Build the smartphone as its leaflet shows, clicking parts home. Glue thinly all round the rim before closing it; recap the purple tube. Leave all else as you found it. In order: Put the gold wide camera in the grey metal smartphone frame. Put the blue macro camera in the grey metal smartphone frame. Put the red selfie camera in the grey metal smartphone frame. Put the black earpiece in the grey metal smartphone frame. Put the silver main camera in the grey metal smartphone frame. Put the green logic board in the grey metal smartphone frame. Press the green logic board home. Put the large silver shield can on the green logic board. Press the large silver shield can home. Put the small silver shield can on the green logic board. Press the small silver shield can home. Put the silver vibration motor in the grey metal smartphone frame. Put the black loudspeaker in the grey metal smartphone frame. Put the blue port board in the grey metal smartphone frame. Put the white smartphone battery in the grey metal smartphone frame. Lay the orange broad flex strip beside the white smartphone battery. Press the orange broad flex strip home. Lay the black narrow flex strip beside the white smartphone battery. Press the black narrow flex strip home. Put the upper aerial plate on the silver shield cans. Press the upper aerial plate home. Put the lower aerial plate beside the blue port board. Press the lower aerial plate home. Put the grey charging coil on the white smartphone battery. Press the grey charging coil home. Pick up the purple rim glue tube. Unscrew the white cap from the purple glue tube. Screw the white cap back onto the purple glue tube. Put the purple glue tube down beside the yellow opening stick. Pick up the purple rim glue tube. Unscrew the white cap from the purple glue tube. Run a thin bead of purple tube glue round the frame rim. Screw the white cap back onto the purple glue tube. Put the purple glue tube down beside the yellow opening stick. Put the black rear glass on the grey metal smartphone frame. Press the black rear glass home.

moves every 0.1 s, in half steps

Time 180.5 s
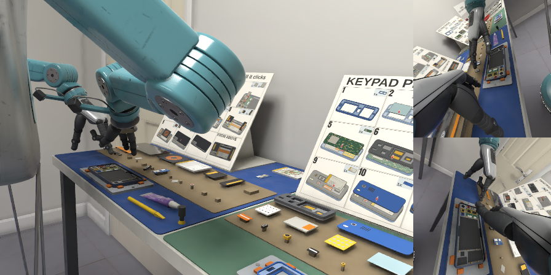C512 R453556432500600500493500600033t567596577i524641599m504646609e498506348 L423556469500600499403500526071t515512623i515396624m506456574e331494492

Rt491512492i502500501m501511490
Rt496494506i495480518m500483512
Rt493479513i491448530m499428519
Rt482465513i492418523m501399486
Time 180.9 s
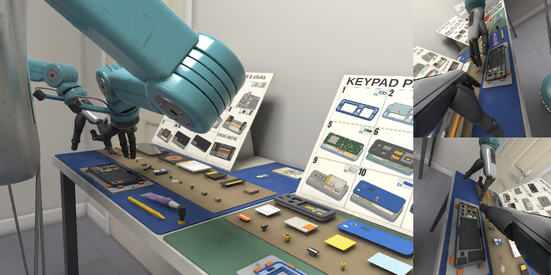C512 R453556432500600500493500600003t556589585i519610623m503605625e498506348 L423556469500600499403500526071t515512623i515396624m506456574e331494492

Rt470457503i496428509m502417457
Rt471463494i500456498m503462454
Rt479475493i501483497
Rt490489496
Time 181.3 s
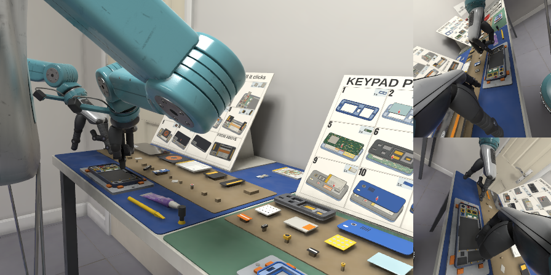C512 R453556432500600500493500600000t525547582i516552626m506544577e498506348 L423556469500600499403500526071t515512623i515396624m506456574e331494492

Rt497497499i501496499m500500497
Rt498498499m500500498 L504500502500504500500t500495501i500506501
L513500507500510500500t500489501i500512501
L526500513500520500500t500489501i500512501
